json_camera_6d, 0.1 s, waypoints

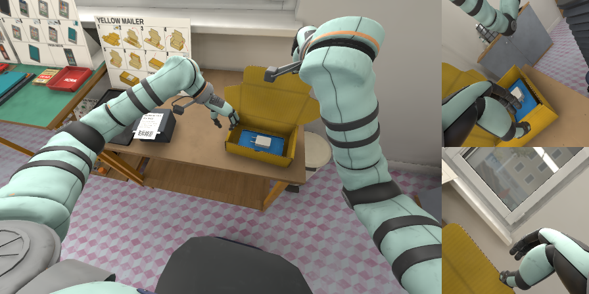R 176 -203 395, 15 5 99, 13 -99 3, 30, tips 12 18 104, 18 60 105, 3 61 105. L 14 -68 542, 13 53 84, -96 -15 25, 24, tips 13 -21 104, 18 -58 105, 3 -58 105. Base. Head 14 45. Camera 1242, -6 -51 -86
{"right": {"position": [0.176, -0.203, 0.395], "rotation": [-0.981, -0.120, 0.151, 0.126, -0.992, 0.030], "gripper": 0.030, "thumb": [0.012, 0.018, 0.104], "index": [0.018, 0.060, 0.105], "middle": [0.003, 0.061, 0.105]}, "left": {"position": [0.014, -0.068, 0.542], "rotation": [-0.260, 0.834, -0.486, -0.957, -0.155, 0.246], "gripper": 0.024, "thumb": [0.013, -0.021, 0.104], "index": [0.018, -0.058, 0.105], "middle": [0.003, -0.058, 0.105]}, "base": [0.000, 0.000, 0.000], "head": [0.249, 0.782]}

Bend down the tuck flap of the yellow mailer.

{"right": {"position": [0.165, -0.208, 0.397], "rotation": [-0.973, -0.161, 0.165, 0.165, -0.986, 0.011], "gripper": 0.030, "thumb": [0.012, 0.019, 0.104], "index": [0.018, 0.060, 0.105], "middle": [0.003, 0.060, 0.105]}, "left": {"position": [0.010, -0.068, 0.547], "rotation": [-0.307, 0.826, -0.472, -0.943, -0.198, 0.266], "gripper": 0.024, "thumb": [0.013, -0.021, 0.104], "index": [0.018, -0.058, 0.105], "middle": [0.003, -0.058, 0.105]}, "base": [0.000, 0.000, 0.000], "head": [0.246, 0.782]}
